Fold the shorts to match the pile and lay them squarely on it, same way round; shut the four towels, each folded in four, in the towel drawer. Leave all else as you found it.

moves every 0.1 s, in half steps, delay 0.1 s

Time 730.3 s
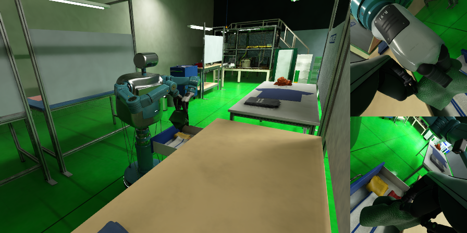C520 R501617597499600500561501580002t515534624i521550625m508551625e433589539 L515617584500600500553500585000t516466624i521452625m504455624e540577673

R477534498 L477534498
R474538497499500498500 L475538499
R470544497 L470544497
R465550497 L465550497
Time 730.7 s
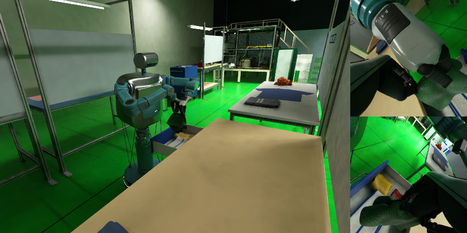C520 R496625596500600500561500580002t515534624i521550625m508551625e428593537 L510625583500600500552500585000t516466624i521452625m504455624e540581672

R462556496 L462556496e495520489
R461562497 L462562496
R462564496 L462562496
R469560495 L467562496
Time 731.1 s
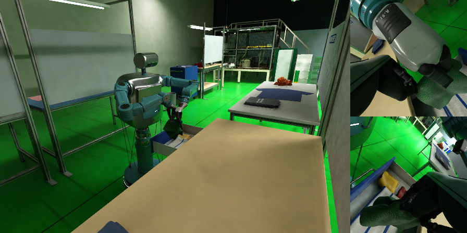C520 R488637595500600500561500580002t515534624i521550625m508551625e419600535 L502637582500600500552500585000t516466624i521452625m504455624e539586670

R474558497 L474558497
R479556497 L479556497
R481554498 L483554497
R485552496e479514502 L487552497
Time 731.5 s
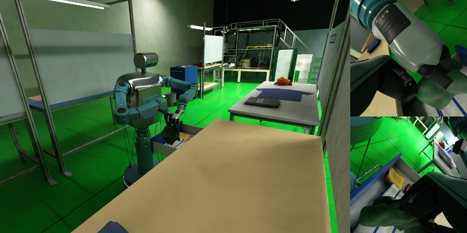C520 R483649595500600500560500580002t515534624i521550625m508551625e412605535 L496649582500600500552500585000t516466624i521452625m504455624e537592668

R490548498 L491548500
R497542499 L496542500
R499538503 L500538500e496514500
R502532504 L504534503
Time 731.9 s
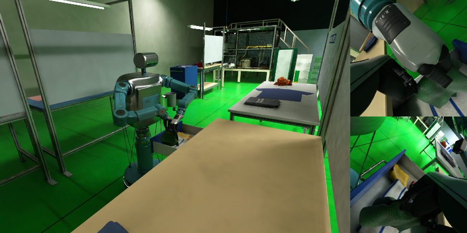C520 R481659595500600500560500580002t515534624i521550625m508551625e409609536 L495659581500600500552500585000t516466624i521452625m504455624e535598667

R504530503 L504528504
R505524506 L505524506
R507520510 L507520510
R512514516 L512516516
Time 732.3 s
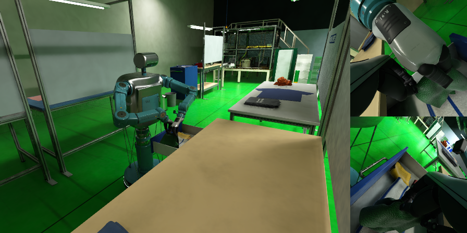C520 R482665596500600500560500580002t515534624i521550625m508551625e409612537 L496665582500600500552500585000t516466624i521452625m504455624e534601667

R519512524 L519512524
R523512529 L523510529
R524512531 L524512531
R523512529 L523514529
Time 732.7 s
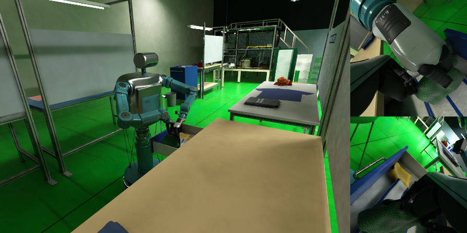C520 R486668601500600500560501580002t515534624i521550625m508551625e414615540 L500667588500600500552500585000t516466624i521452625m504455624e536602672

R522512527 L522514527
R519514524 L519512524
R518514522 L518514522
R515512522 L516514519
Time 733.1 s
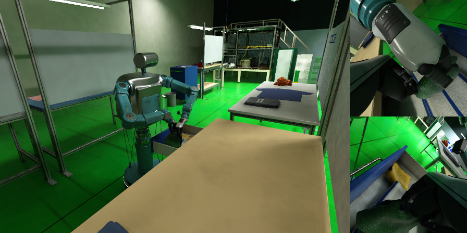C520 R491670606499600500560501580002t515534624i521550625m508551625e419618544 L504670593500600500552500585000t516466624i521452625m504455624e538603678

R513512518 L515512517
R512510516 L512510516e505496515
R511508513 L512508514
R506504508 L506504508
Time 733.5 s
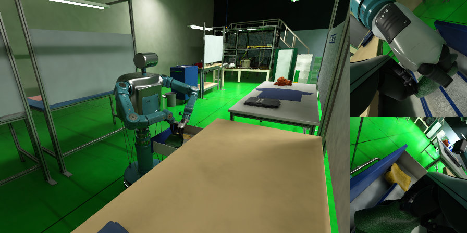C520 R493673610499600500560501580002t515534624i521550625m508551625e423620547 L507673597500600500552500585000t516466624i521452625m504455624e538604682

hold
R500500500502500499500
hold
hold
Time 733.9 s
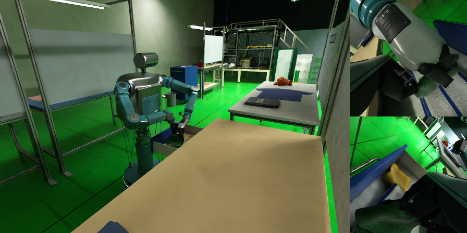C520 R494673611500600500560500580002t515534624i521550625m508551625e424620548 L507673598500600500552500585000t516466624i521452625m504455624e539603683

R498492496 L498492496
R497482495 L497482495
R496470493 L495470494
R496462491 L494462492
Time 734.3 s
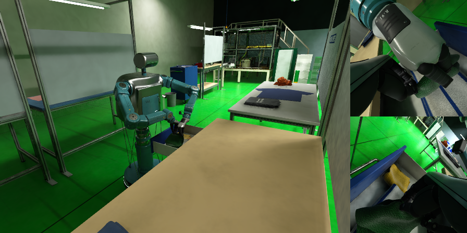C520 R494671610500600500561500580002t515534624i521550625m508551625e423620547 L507671597500600500552500585000t516466624i521452625m504455624e539603683

R496452491 L497452490500498500500
R497444490 L499444489
R501434488498500501500 L502434490
R503426487e511458481 L503426487e508458494
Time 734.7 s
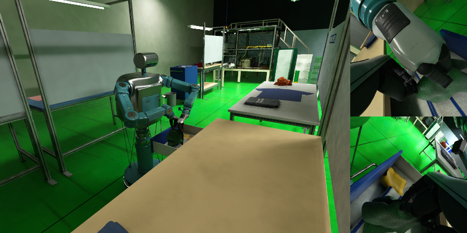C520 R493660608500600500560500580002t515534624i521550625m508551625e423615544 L506660595500600500551500586000t516466624i521452625m504455624e540598682

R507420488500500500500e513454482 L506420486e507454492
R509418487 L509418487e507456492
R512418488 L511418486e505460493
R513420487 L511420486e503462492
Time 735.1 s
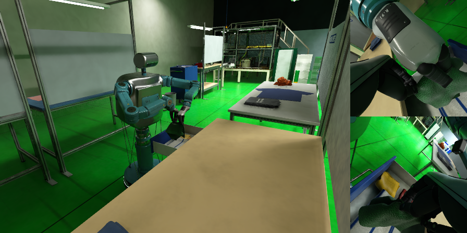C520 R494643605500600500560500580002t515534624i521550625m508551625e426606541 L508643592500600500551500586000t516466624i521452625m504455624e542590680

R513426487 L513424487e501464493
R512432488 L513434487e500468491
R511446490 L511446490
R509460491 L509458491
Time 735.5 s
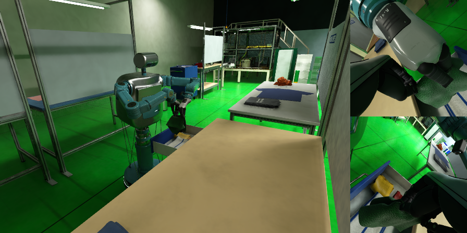C520 R497628603500600500560500580002t515534624i521550625m508551625e430598539 L510628589500600500551500586000t516466624i521452625m504455624e542582678

R506478495 L506476495
hold
R500500500
R500500500
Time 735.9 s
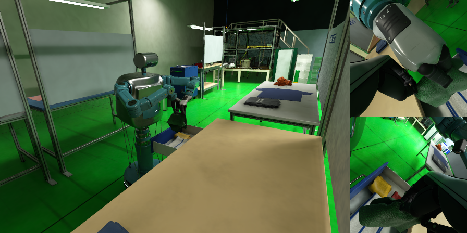C520 R498624602500600500560500580002t515534624i521550625m508551625e431595539 L511624589500600500551500586000t516466624i521452625m504455624e542579677

hold
B503497500
B511490500
B521481500
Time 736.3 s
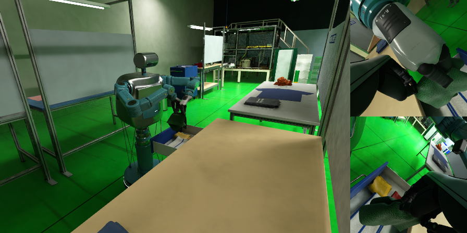C520 R498624601500600500560500580002t515534624i521550625m508551625e431595539 L512624588500600500551500586000t516466624i521452625m504455624e542579677

L500502496500500500500 B526477500
L500502496 B522480499
B511490500
hold
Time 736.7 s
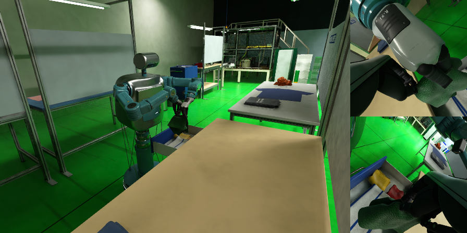C520 R501624587500600500561500580002t515534624i521550625m508551625e433595526 L514624574500600500551500586000t516466624i521452625m504455624e544580664

hold
hold
hold
hold
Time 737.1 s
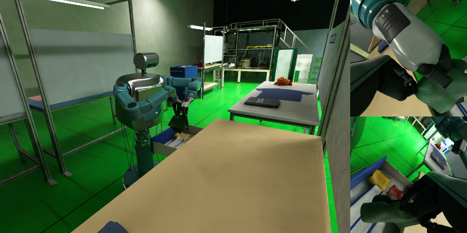C520 R500624588500600500560500580002t515534624i521550625m508551625e433595526 L514624575500600500551500586000t516466624i521452625m504455624e544580664

hold
hold
hold
hold
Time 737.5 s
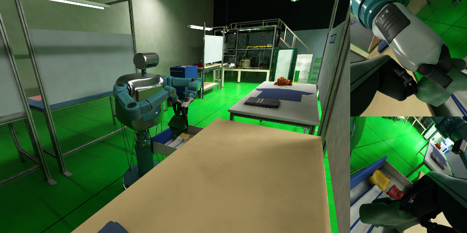C520 R500624588500600500560500580002t515534624i521550625m508551625e433595526 L514624575500600500551500586000t516466624i521452625m504455624e544580664

hold
hold
hold
hold
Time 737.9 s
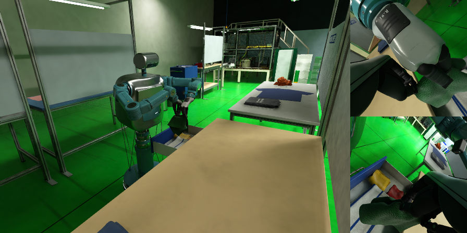C520 R500624588500600500560500580002t515534624i521550625m508551625e433595526 L514624575500600500551500586000t516466624i521452625m504455624e544580664

hold
Rt505537483i497476488
Rt503523491i498490495m496498497
Rt501498499i500513500m496516501
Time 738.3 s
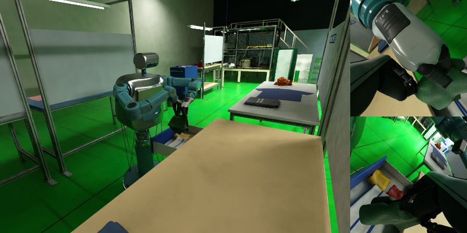C520 R500624588500600500560500580002t515534625i521550625m508551625e433595526 L514624575500600500551500586000t516466624i521452625m504455624e544580664

Rt500484500i500527501m497524501
Rt501480500i501522499m499522500
Ri500516499m499513500
Rt500494500i500505499m500505500
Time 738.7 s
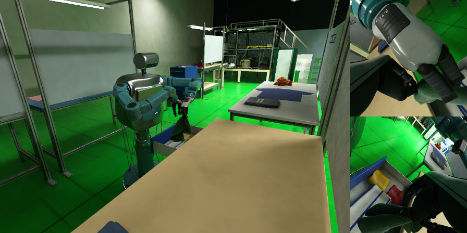C520 R500624588500600500560500580040t515519624i521574625m504574625e433595526 L514624575500600500551500586000t516466624i521452625m504455624e544580664

Rt500499500i500501500m500501500
Rt500501500
R500498500 L500498500
hold
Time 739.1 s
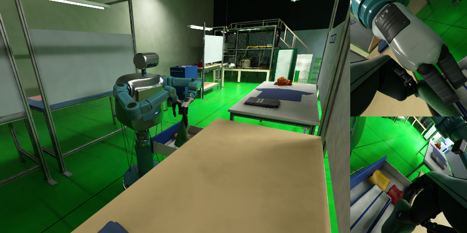C520 R500624588500600500560500580045t515517624i521577625m504576625e433595526 L514624575500600500551500586000t516466624i521452625m504455624e544580664

R500496500 L500496500
R500494500 L500494500
R500492500 L500494500
R500492500 L500494500
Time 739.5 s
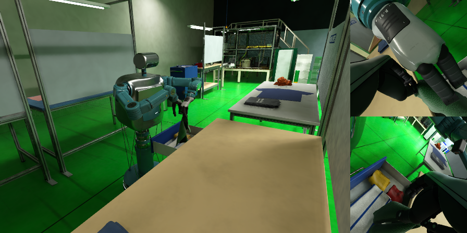C520 R500623588500600500560500580045t515517624i521576625m504576625e434595526 L514623575500600500551500586000t516466624i521452625m504455624e544579664

R500490500 L500492500
R500488500 L500490500
R500486500 L500488500
R498482501500502500500 L500486500
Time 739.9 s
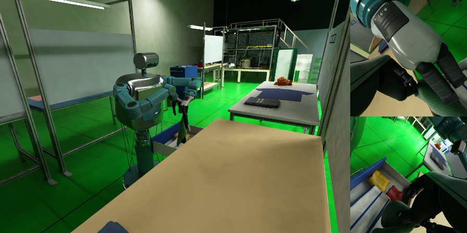C520 R500621588500600500560500580045t515517624i521576625m504576625e434594526 L514621575500600500551500586000t516466624i521452625m504455624e544579664

R494474501 L503482501500498500500
R491468500500502500500 L503478501500496500500
R487466497500502500500 L504476503500496500500
R487466495500502500500 L505474502500496500500
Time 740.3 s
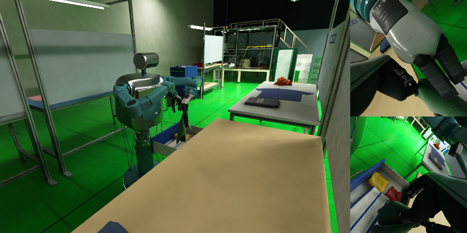C520 R499615588500600500562500579045t515517624i521576625m504576625e434591525 L514617575500600500550500587000t516466624i521452625m504455624e544577664

R486472494500504500500 L504472500500496500500
R485482492500506500500 L504470498500494500500
R484492486500512500500 L504468498498488501500
R482496478500516500500 L504466498496480502500
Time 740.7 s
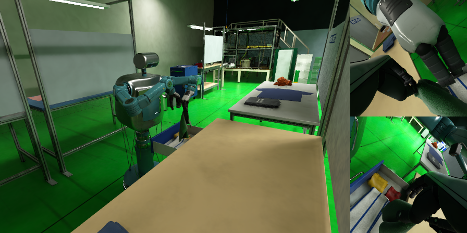C520 R496610586500600500564500576045t515517624i521576625m504576625e432588523 L515611575500600500546500589000t516466624i521452625m504455624e544574664

R479500470500520500500 L503462496496478502500
R477502462500522500500 L502460495496478502500e499470507
R473502455500522500500 L504460494494476501500e499468512
R471502450501522502500 L505464493494476501500
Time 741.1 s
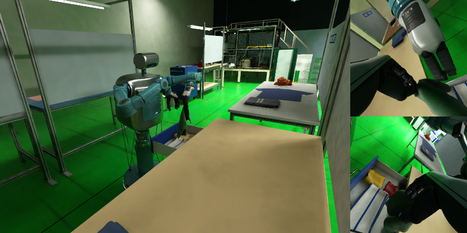C520 R491610579501600500575500566045t515517624i521576625m504576625e425588520 L516603574499600496531504595000t515466624i521452625m504455624e544569666

R472502447501524502500 L505468493495476503500
R471506441500526500500 L507474488495474503500
R473510431500530500500 L509478478494472501500
R473516422500532500500 L510480466493470499500
